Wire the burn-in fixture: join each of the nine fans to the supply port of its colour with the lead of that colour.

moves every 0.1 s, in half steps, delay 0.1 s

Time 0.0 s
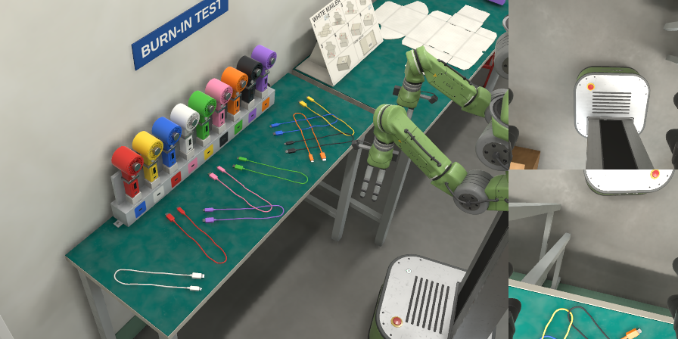C547 R640841626500600500465500406126t518426647i518574647m482574647r482426647e708806604 L607841557500600500535500594126t518574647i518426647m482426647r482574647e665806515

R502500500 L502500500
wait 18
B503502498
B510506494
B520511488
R493500497 B530517482
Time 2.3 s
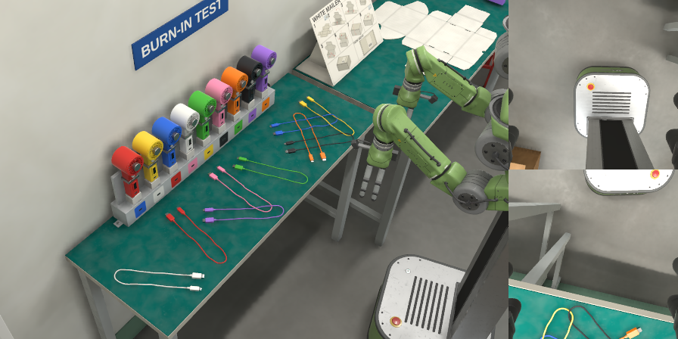C547 R640840626499600500464500407126t518426647i518574647m482574647r482426647e707806604 L606841558499600500536500593126t518574647i518426647m482426647r482574647e663806515

B539522476
B547526472
B553528469
B557530466
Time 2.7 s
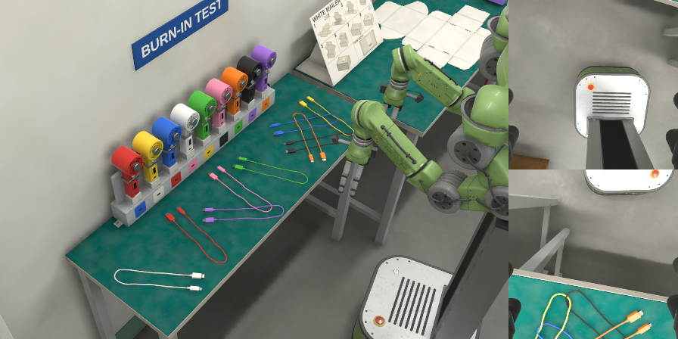C547 R624840628500600500457500410126t518426647i518574647m482574647r482426647e687806600 L585841562500600500543500590126t518574647i518426647m482426647r482574647e636806516

B559532464
B559532464
L500498500 B557531466
B554529468
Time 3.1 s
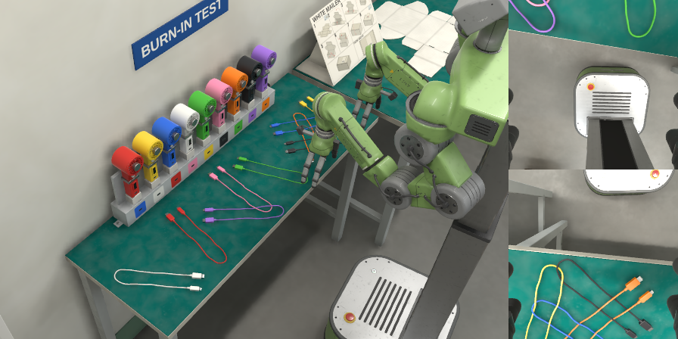C547 R604840633500600500448500415126t518426647i518574647m482574647r482426647e664806598 L558841572500600500552500585126t518574647i518426647m482426647r482574647e604806520

B548526471
B542523474
B533518479
B524513485
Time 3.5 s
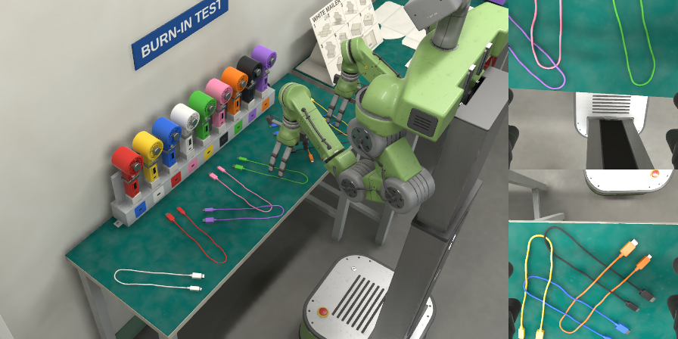C547 R588841638500600500441500419126t518426647i518574647m482574647r482426647e647806598 L537841581500600500559500581126t518574647i518426647m482426647r482574647e581806525

B514508492
hold
hold
L506498499
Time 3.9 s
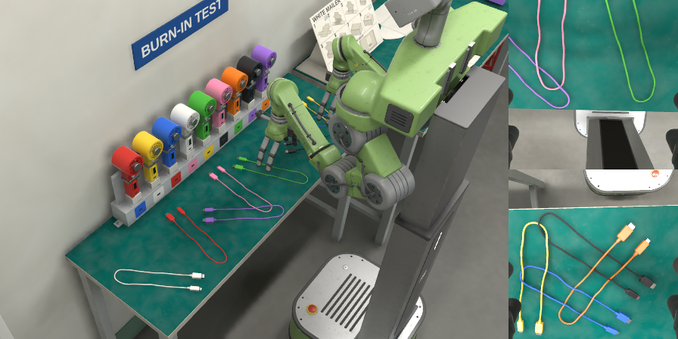C547 R584841640500600500439500421126t518426647i518574647m482574647r482426647e644806599 L532841584500600500561500579126t518574647i518426647m482426647r482574647e577806526

hold
hold
hold
hold
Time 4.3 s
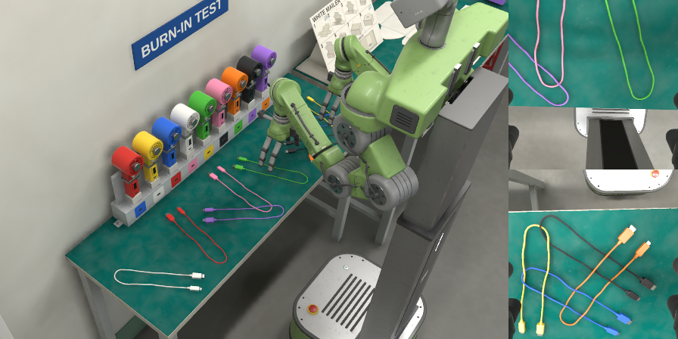C547 R585840639500600500439500421126t518426647i518574647m482574647r482426647e644806599 L533841584500600500561500579126t518574647i518426647m482426647r482574647e577806527

hold
hold
L480498510500498500500t500498500i500502500m500502500r500498500
L453498521500490500500t500493500i500507500m500507500r500493500
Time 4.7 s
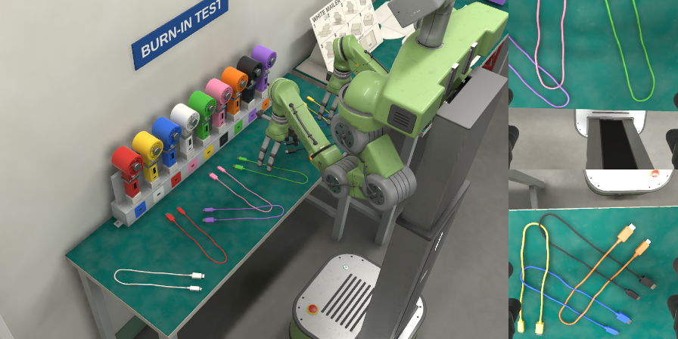C547 R585841640500600500439500421126t518426647i518574647m482574647r482426647e644806599 L533841584500600500561500579126t518574647i518426647m482426647r482574647e577806527

L441500522500464500500t500488500i500512500m500512500r500488500
L442500513500440502500t500489500i500511500m500511500r500489500
L447498502500428502500t500491500i500511500m500511500r500489500
L454498495502424502500t500494500i500511500m500511500r500489500
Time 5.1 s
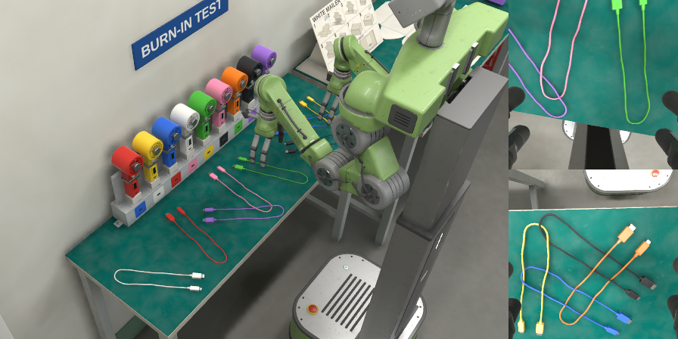C547 R585841640500600500439500421126t518426647i518574647m482574647r482426647e644806599 L522841588500600500540500592109t518563647i518437647m482437647r482563647e570806534

L460498492500424502500t500495500i500511500m500511500r500489500
L462498493501424504500t500495500i500511500m500511500r500489500
L463502497500424502500t500493500i500511497m500511497r500489497
L464504501500424502500t500492500i500511493m500511493r500489493
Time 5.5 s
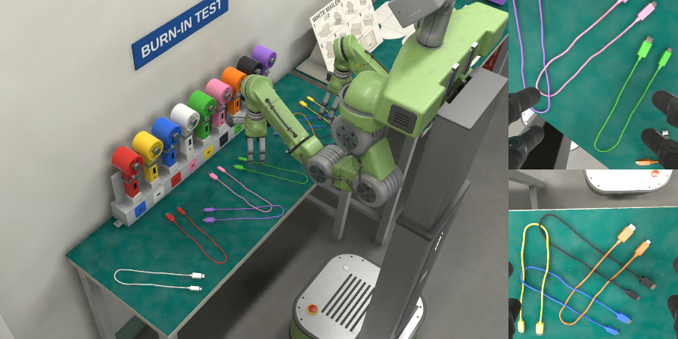C547 R585840640500600500439500421126t518426647i518574647m482574647r482426647e644806599 L512841587499600500485500599089t518555647i518450647m482450647r482550647e564807537

L464508503498424502500t500492500i500512487m500512487r500488487
L466510505498424502500t500492497i500512487m500512487r500488487e478500514
L468512504500424502500t500491493i500511490m500511490r500489490e482494512
L470516504500424502500t500491490i500503496m500503496r500497496e482494510
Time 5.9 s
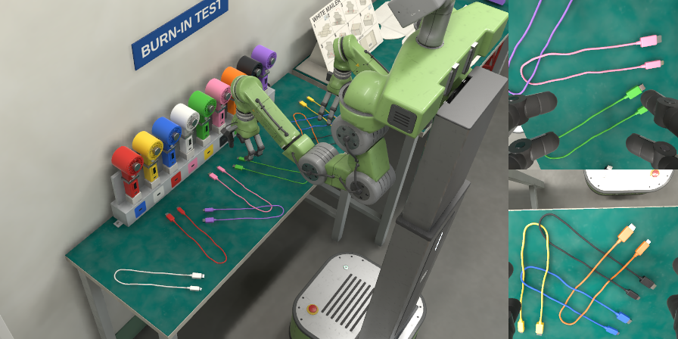C547 R585841640500600500439500421126t518426647i518574647m482574647r482426647e644806599 L503843588499600498430500571060t518544645i518468633m482468633r482532633e558807541

Re500502500 L472520503500424502500t500489487i500502499m500502499r500498499e482494510
L472522503500424502500t500489490i500502500m500502500r500498500e483496509
L474524505500424500500t500493496i500502499m500502499r500498499e482506510
L476526505500424500500t500498504i500512496m500512496r500488496
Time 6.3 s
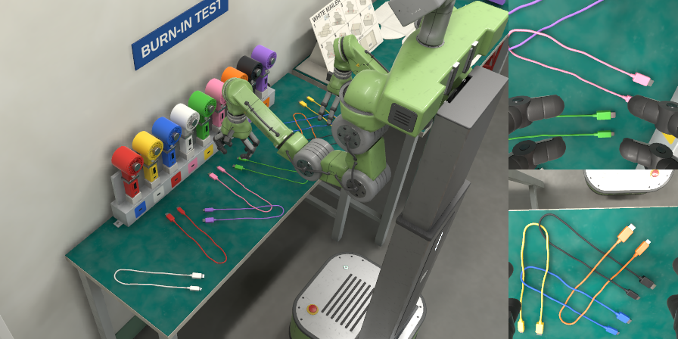C547 R585840640500600500439500421126t518426647i518574647m482574647r482426647e644806599 L498847589499600498405500530044t518531632i518471631m482471631r482529631e555806543

L478530504498424500500t500506504i500501500m500501500r500499500
L479534506498422502500t500500498
L481538506500424502500t500498495
L481540506500426500500t500496496
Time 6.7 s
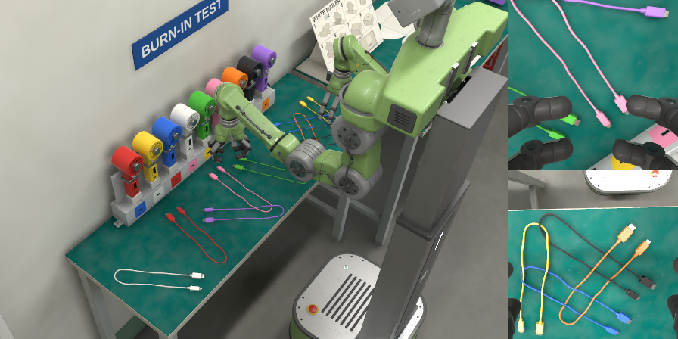C547 R585841640500600500439500421126t518426647i518574647m482574647r482426647e644806599 L493854590501600497403500474041t518532635i518475630m482476630r482525630e551811546

L474550505500430500500
L469558508500438500500t500498500
L469562510500462502500t500499500
L473556509
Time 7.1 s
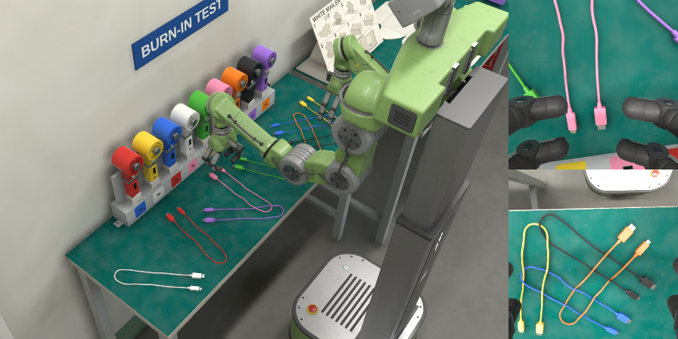C547 R585840640500600500439500421126t518426647i518574647m482574647r482426647e644806599 L487865592503600497428500430039t518528631i518473631m482473631r482527631e546817548

L483534505
L494510501
L502500498
hold
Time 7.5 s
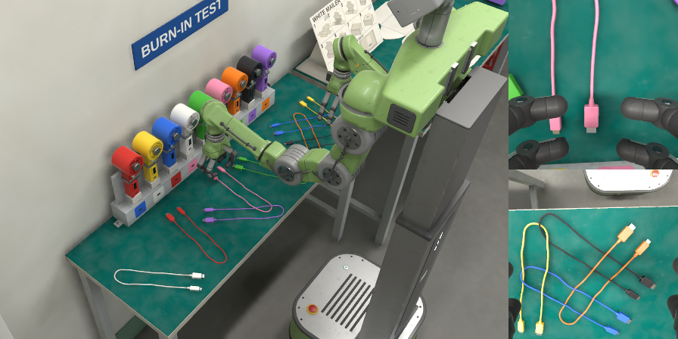C547 R585841640500600500439500421126t518426647i518574647m482574647r482426647e644806599 L483873593503600497432500426038t518527631i518473631m482473631r482527631e543819550

hold
hold
L502522500506498497500t500495500i500505500m500505500r500495500
L504544499509498494500
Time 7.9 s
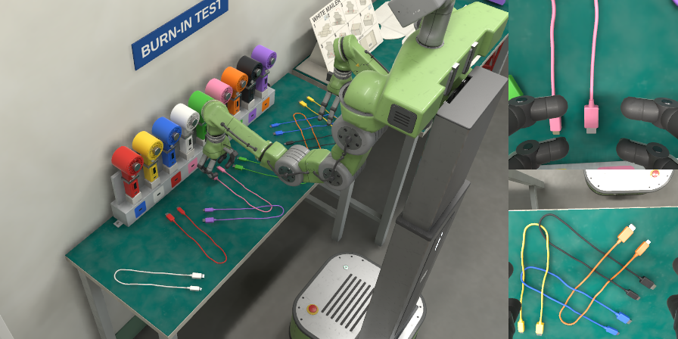C547 R585841640500600500439500421126t518426647i518574647m482574647r482426647e644806599 L483873593502600498432500426038t518527631i518473631m482473631r482527631e543820549

L506554497509498496500
L504552497508498498500t500500499i500502499m500502499r500498499
L504544497t500498498i500506497m500506497r500494497
L502530500t500498500i500503500m500503500r500497500
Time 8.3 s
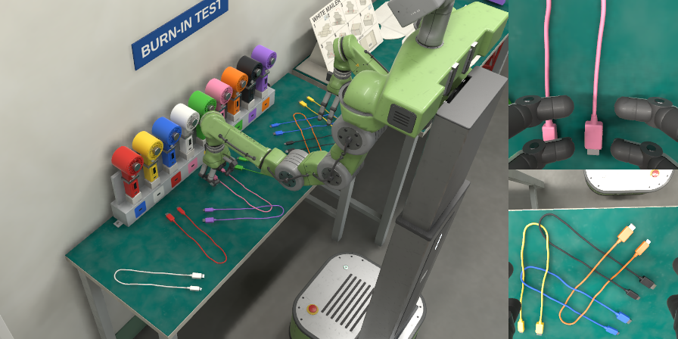C547 R585840640500600500439500421126t518426647i518574647m482574647r482426647e644806599 L484884593506600504434507425029t518523630i518478630m482478630r482522630e544824547

L502516500502500500500t500499501i500499501m500499501r500501501
L502510500t500499500i500502500m500502500r500498500
L502506500t500499501i500500501m500500501r500500501
L502504500t500499500i500503500m500503500r500498500
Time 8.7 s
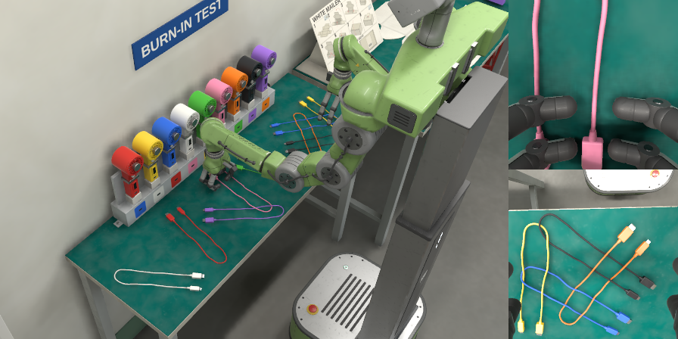C547 R585840640500600500439500421126t518426647i518574647m482574647r482426647e644806599 L484888593506600505434507425024t518521630i518481630m482481630r482519629e544824547

L502504500t500496499i500507498m500507498r500493498
Lt500493497i500511495m500511495r500489496
hold
Lt500497500i500504499m500505498r500494499
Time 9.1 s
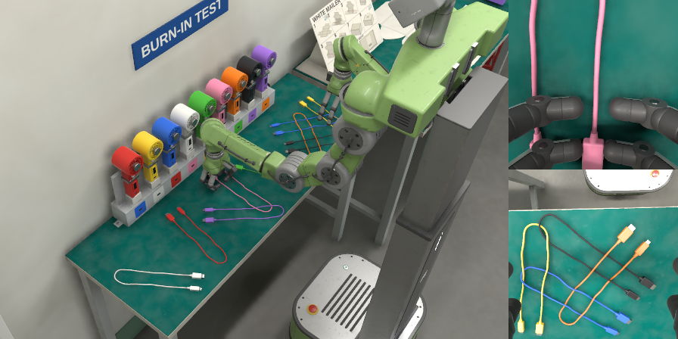C547 R585841639500600500439500420126t518426647i518574647m482574647r482426647e644806599 L483888593506600505434507425014t518517629i518487628m482486629r482515628e544824547

Lt500503503i500492504m500495503r500503503
Lr500504503
L502500500t500501502i500498503m500497502
L502500500t500495501i500503501r500502502
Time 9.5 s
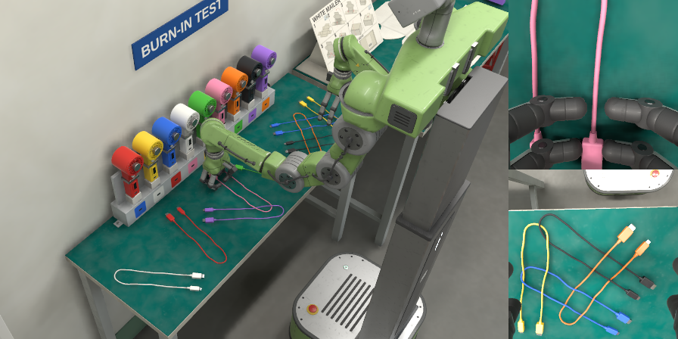C547 R585840640500600500439500421126t518426647i518574647m482574647r482426647e644806599 L484888594506600505434508425016t518516630i518484630m482483631r482515629e544824547

L502500498
Lt500495501i500505500r500501501
Lt500497500i500505500
Lt500497500i500505500
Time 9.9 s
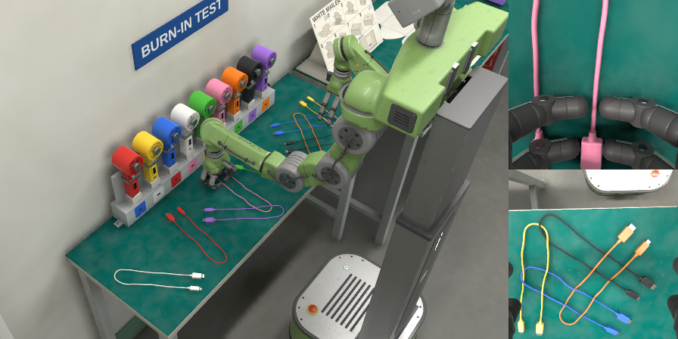C547 R585841640500600500439500421126t518426647i518574647m482574647r482426647e644806599 L483888593506600505434507425005t518511630i518489630m482482631r482515630e544824547

Lt500497500i500505500
Lt500497500i500504500
Lt500497500i500505500
Lt500497500i500505500
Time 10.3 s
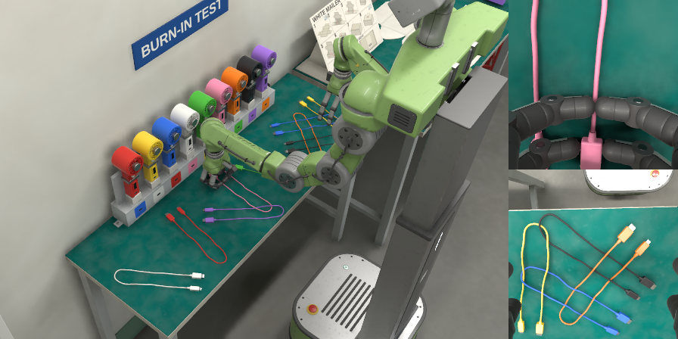C547 R585841640500600500439500421126t518426647i518574647m482574647r482426647e644806599 L484888593506600505434507425000t518508631i518494631m482482631r482515630e544824547

Lt500499500i500503500
Lt500498498i500505497m500505498r500496499
Lt500495496i500509494m500510496r500491497
Lt500492494i500513491m500513493r500488494
hold
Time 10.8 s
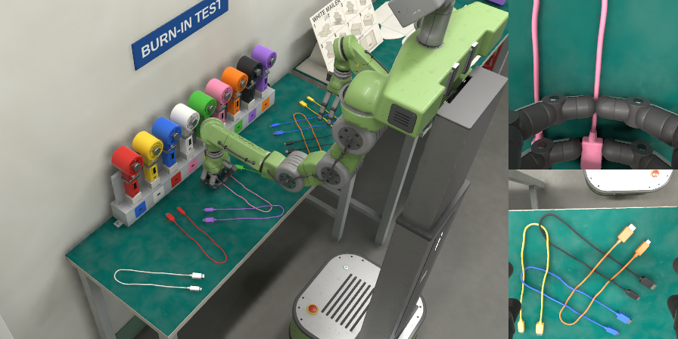C547 R585841640500600500439500421126t518426647i518574647m482574647r482426647e644806599 L484888593506600505434507425000t518508631i518495631m482485630r482514630e544824547

L502502498m500510495
L502504498r500490495
hold
hold
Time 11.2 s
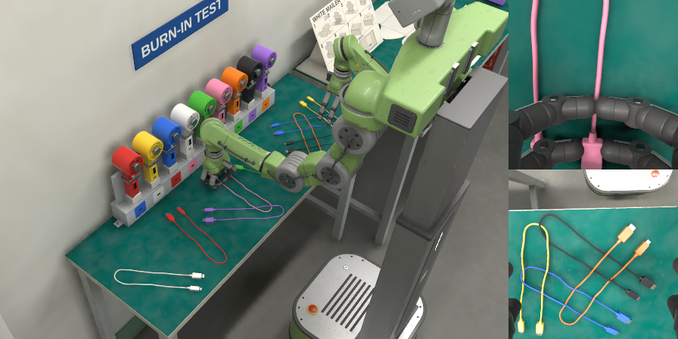C547 R585840640500600500439500421126t518426647i518574647m482574647r482426647e644806599 L483888593506600505434507425000t518508631i518495631m482486629r482514630e544824547

R482504524t500501500i500499500m500499500r500501500 L504496497
R465510552t500507500i500494500m500494500r500506500 L507486497
R455516584t500512500i500488500m500488500r500512500 L509466494
R459524604t500511500i500489500m500489500r500511500 L513448491500496500500
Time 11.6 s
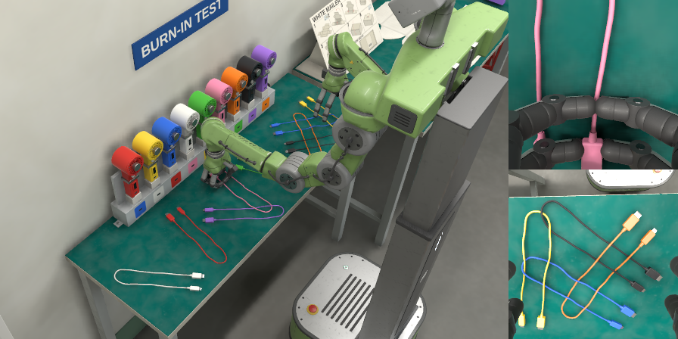C547 R579843650500600499439500420118t518433647i518567647m482567647r482433647e635807605 L485885593506600505434508425000t518508631i518495631m482486629r482514630e545824547

R495534611t500509499i500489499m500489499r500510499 L520426488499480504500
R537542605t500506500i500489500m500489500r500511500 L528408484498462509500
R571552590t500505500i500489500m500489500r500511500e506522519 L531394484498448513500e515496493
R580556578t500505500i500488500m500488500r500512500e513520512 L534386485499442516500
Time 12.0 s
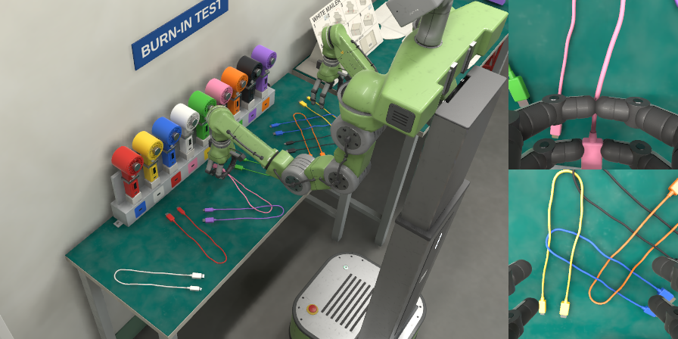C547 R583852672500600499439499420094t518443647i518553647m482553647r482447647e629811614 L489867590499600505453504412000t518508631i518495631m482486629r482514630e551824544

R559548570t500507500i500489497m500489497r500511497 L530380488503442526500
R529534564t500508500i500489493m500489493r500511493 L527380491504446532500
R510520539t500508500i500487486m500487486r500513487 L522382496504454540500
Rt500509497i500488487m500488487r500512487 L520380500501460547500
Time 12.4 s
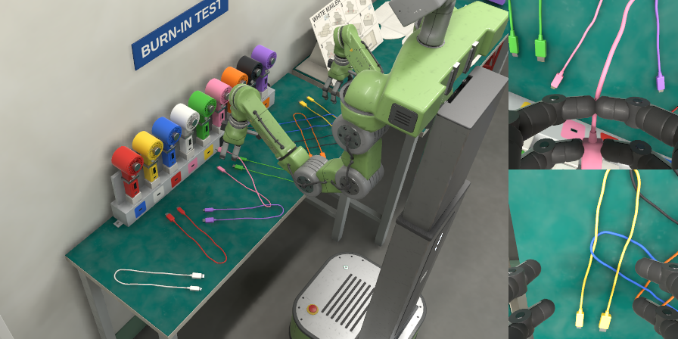C547 R591860684500600499439499420069t518452647i518537640m482537640r482462640e629814619 L494842588474596503489500401000t518508631i518495631m482486629r482514630e559821542

Rt500509494i500490491m500490491r500511491 L520380500500464553500
Rt500509490i500497496m500497496r500503496 L520378500499470557500
R502498498t500511487i500498499m500498499r500502499 L517378505495476560500
Rt500511490i500498500m500498500r500502500 L516380507492480561500
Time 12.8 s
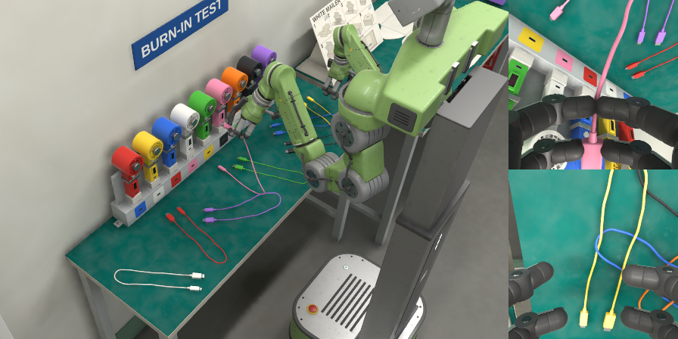C547 R592860684500600500439500420048t518465637i518529631m482529631r482471631e629814619 L497816588438578493511501401000t518508631i518495631m482486629r482514630e566819544

Rt500509496i500496499m500496499r500505498 L512382510490484561500
Rt500507502i500483493m500483493r500517493 L510382510488486562500
Rt500495502i500499500m500499500r500500499 L510382510485482560500
Rt500498498r500496502 L510380508485478558500
